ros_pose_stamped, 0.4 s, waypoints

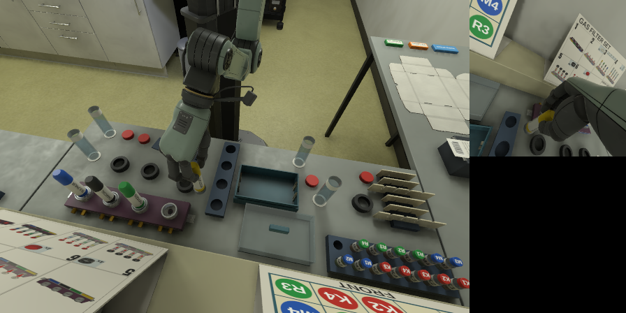R 318 -505 172, 0 1 -100, 21 -98 -1, 18, tips 20 37 148, 31 72 149, 8 77 150, -13 50 69. Base. Camera 572 -648 622, -38 43 -82, 73 68 2
pose: {position: {x: 0.3183, y: -0.5051, z: 0.1723}, orientation: {x: -0.995, y: -0.103, z: 0.000, w: 0.005}}
gripper: {position: 0.0181}
thumb: {thumb_x: 0.0197, thumb_y: 0.0371, thumb_z: 0.1483}
index: {index_x: 0.0308, index_y: 0.0720, index_z: 0.1493}
middle: {middle_x: 0.0078, middle_y: 0.0765, middle_z: 0.1502}
ring: {ring_x: -0.0133, ring_y: 0.0502, ring_z: 0.0686}
base: {forward: 0.0000, left: 0.0000, turn_left: 0.000}

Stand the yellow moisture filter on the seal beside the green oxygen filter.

pose: {position: {x: 0.2975, y: -0.5893, z: 0.1728}, orientation: {x: -0.995, y: -0.103, z: 0.000, w: 0.002}}
gripper: {position: 0.0029}
thumb: {thumb_x: 0.0207, thumb_y: 0.0556, thumb_z: 0.1424}
index: {index_x: 0.0295, index_y: 0.0653, index_z: 0.1471}
middle: {middle_x: 0.0074, middle_y: 0.0661, middle_z: 0.1464}
ring: {ring_x: -0.0133, ring_y: 0.0517, ring_z: 0.0672}
base: {forward: 0.0002, left: 0.0000, turn_left: 0.000}
